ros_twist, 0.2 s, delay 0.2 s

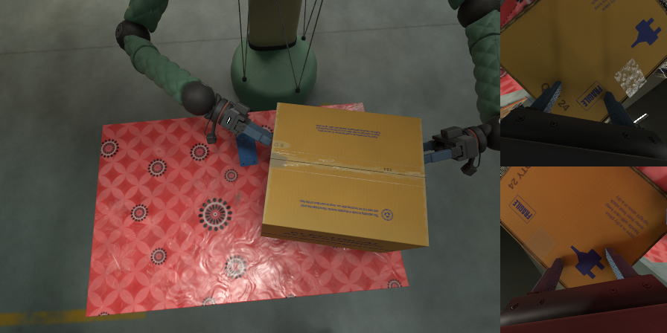R 837 -160 930, 52 82 -22, -55 13 -83, 80. L 923 210 928, 11 -97 -22, 55 -13 82, 80. Camera 1164 -222 1638, -33 1 -94, 9 100 -2

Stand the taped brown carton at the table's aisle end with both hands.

right_twist: {linear: {x: -0.024, y: -0.075, z: 0.020}, angular: {x: -0.06, y: 0.11, z: 0.04}}
right_gripper: {position: 0.080}
left_twist: {linear: {x: -0.062, y: 0.066, z: 0.077}, angular: {x: 0.18, y: -0.12, z: -0.01}}
left_gripper: {position: 0.080}
